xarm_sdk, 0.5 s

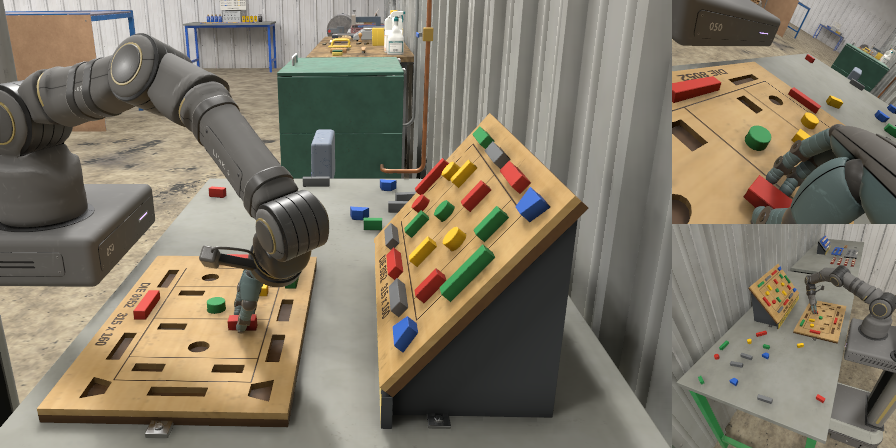R 410 -195 32, -30 2 -95, -11 99 6, 20, tips 15 21 104, 21 53 105, 5 52 103. Base. Camera 564 -933 433, -4 94 -34, 100 4 -1
arm.set_servo_cartesian([410.1, -195.1, 32.0, 176.5, -17.4, -172.6])
arm.set_gripper_position(206)
arm.move_thumb(14.7, 20.6, 103.9)
arm.move_index(21.0, 53.0, 105.0)
arm.move_middle(4.7, 52.4, 103.3)
base.move(0.0, 0.0, 0.0)

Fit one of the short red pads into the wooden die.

arm.set_servo_cartesian([409.9, -194.9, 35.1, 176.5, -17.4, -172.6])
arm.set_gripper_position(225)
arm.move_thumb(12.6, 22.4, 104.9)
arm.move_index(18.1, 56.4, 105.0)
arm.move_middle(3.7, 56.0, 105.5)
base.move(0.0, -0.1, 0.0)
